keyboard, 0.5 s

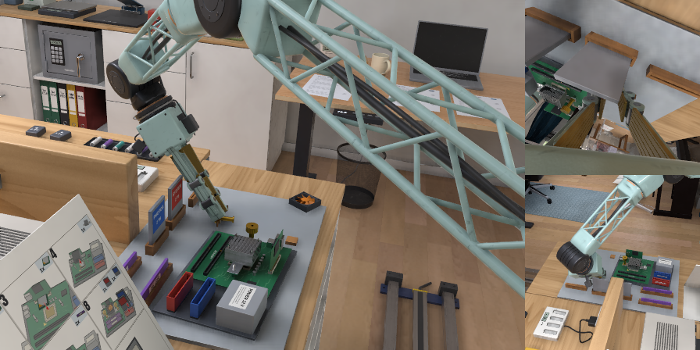R -61 637 1090, 56 80 -23, 9 21 97, 24. Base. Camera 682, 3 45 89, 100 -7 0

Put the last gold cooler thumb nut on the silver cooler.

> d12 r42 s2 i1 q3 j2 x24
